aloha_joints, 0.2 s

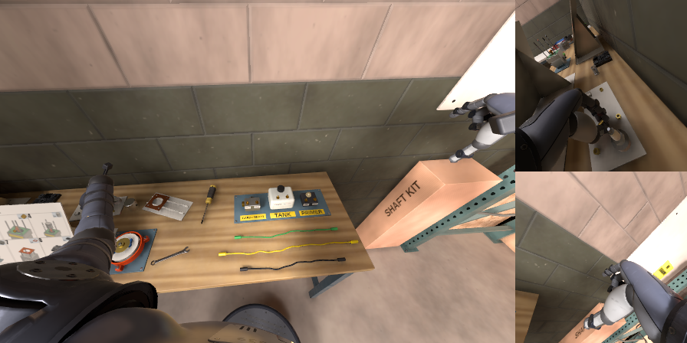R joints 51 54 -13 128 44 -90 37, 540 -299 1347, 49 0 -87, 87 0 49, 62, tips 15 -6 124, 15 99 125, 6 44 74, -10 40 66, -22 39 59. L joints 19 42 31 41 -17 -59 84, 355 820 884, 16 16 -97, 44 -89 -8, 3, tips 16 -37 123, 23 -51 123, 6 -59 126, -10 -40 58, -21 -41 53. Torso joints 845. Base. Camera 128 23 1557, 66 19 -72, 27 -96 0
[0.336, 0.730, 0.535, 0.710, -0.292, -1.031, 1.468, 0.03, 0.016, -0.037, 0.123, 0.023, -0.051, 0.123, 0.006, -0.059, 0.126, -0.010, -0.040, 0.058, -0.021, -0.041, 0.053, 0.888, 0.935, -0.226, 2.227, 0.764, -1.574, 0.642, 0.65, 0.015, -0.006, 0.124, 0.015, 0.099, 0.125, 0.006, 0.044, 0.074, -0.010, 0.040, 0.066, -0.022, 0.039, 0.059, 0.845, 0.000, 0.000, 0.000]

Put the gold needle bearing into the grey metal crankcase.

[0.306, 0.725, 0.554, 0.803, -0.274, -1.098, 1.440, 0.00, 0.015, -0.042, 0.122, 0.023, -0.051, 0.123, 0.006, -0.052, 0.124, -0.011, -0.041, 0.057, -0.021, -0.042, 0.051, 0.887, 0.935, -0.226, 2.226, 0.763, -1.573, 0.642, 0.64, 0.014, -0.005, 0.124, 0.015, 0.099, 0.125, 0.006, 0.044, 0.074, -0.010, 0.040, 0.066, -0.022, 0.040, 0.059, 0.845, 0.000, 0.000, 0.000]
